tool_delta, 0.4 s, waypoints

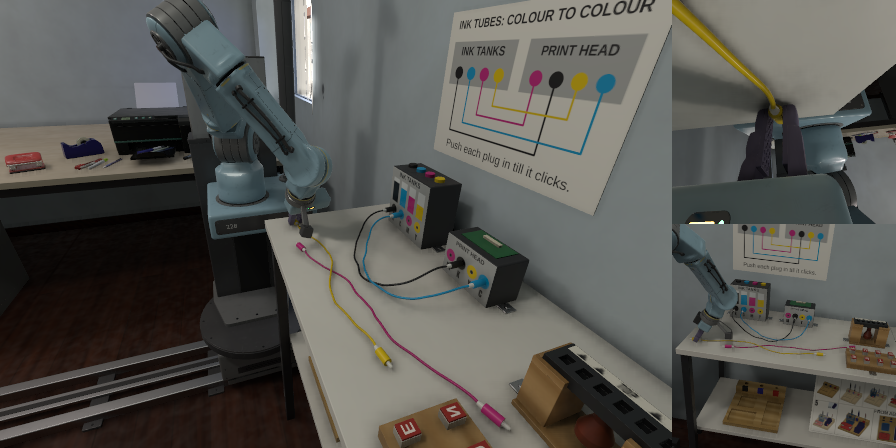R -102 373 749, -25 87 44, -87 1 -50, 11. Camera 388, 1 46 89, 100 -2 0

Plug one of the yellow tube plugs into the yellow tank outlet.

R478491451506500511489
